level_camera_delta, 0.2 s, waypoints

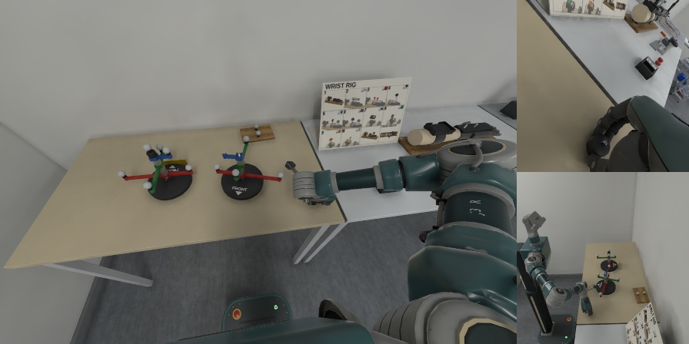R 218 618 339, 0 100 0, 90 0 44, 22, tips 15 27 124, 24 64 125, 6 64 125, -10 40 60, -21 40 55. Base. Head -8 52. Camera 633, 0 79 61, 100 0 0

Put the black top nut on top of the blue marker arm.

R500500500500500500486t501511497i499494498m500495498r500501497l500501498 E500500
